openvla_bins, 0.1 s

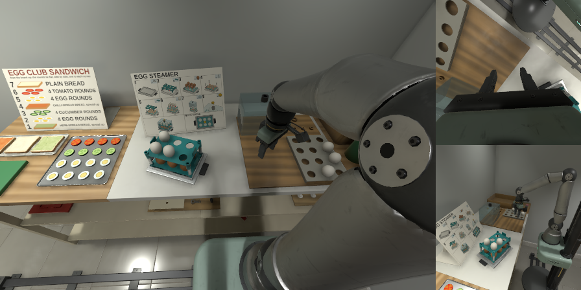R 175 19 601, 0 65 76, -75 50 -43, 51. Base. Head -2 49. Camera 626, 0 -65 -76

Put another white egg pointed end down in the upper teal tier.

147 131 130 127 128 129 118 128 128 128 128 128
